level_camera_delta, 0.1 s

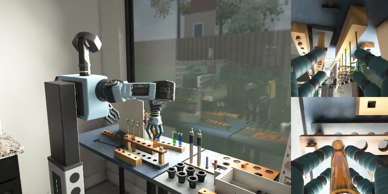R 47 493 1356, -3 100 0, -71 -2 70, 14, tips 19 -15 131, 19 15 131, -19 15 131, -19 -15 131. L -240 472 1684, 57 74 -35, 52 0 85, 39, tips 19 28 131, 19 -28 131, -19 -27 131, -19 27 131. Base. Camera 673, 0 18 98, 100 2 0

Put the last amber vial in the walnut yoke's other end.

R500476500500500498501t500500500i500500500m500500500r500499500 L500500500t500500501i500501500m500500500r500500500 B500500500
